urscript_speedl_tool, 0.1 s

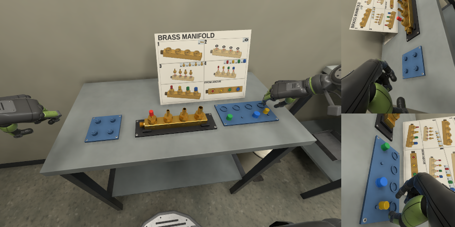R 419 407 427, 12 94 33, -94 0 35, 17, tips 15 25 125, 15 69 125, 7 43 74, -10 41 66, -21 39 60. L -368 325 246, -23 93 30, -80 -1 -61, 22, tips 17 -21 106, 17 -73 107, 6 -43 74, -10 -40 66, -21 -39 60. Base. Head -7 47. Camera 1347, 0 74 68, 100 0 0

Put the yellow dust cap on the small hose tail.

speedl(in_tool([0.021, 0.002, 0.076, 0.00, 0.00, 0.00]), a=5) # right
rq_move(211) # right
set_thumb([0.000, 0.000, 0.000]) # right
set_index([0.000, 0.000, 0.000]) # right
set_middle([0.000, 0.000, 0.000]) # right
set_ring([0.000, 0.000, 0.000]) # right
set_little([0.000, 0.000, 0.000]) # right
speedl(in_tool([0.000, 0.000, 0.000, 0.00, 0.00, 0.00]), a=5) # left
rq_move(197) # left
set_thumb([0.000, 0.000, 0.000]) # left
set_index([0.000, 0.000, 0.000]) # left
set_middle([0.000, 0.000, 0.000]) # left
set_ring([0.000, 0.000, 0.000]) # left
set_little([0.000, 0.000, 0.000]) # left
set_base([0.000, 0.000, 0.00])
set_head([0.00, 0.00])
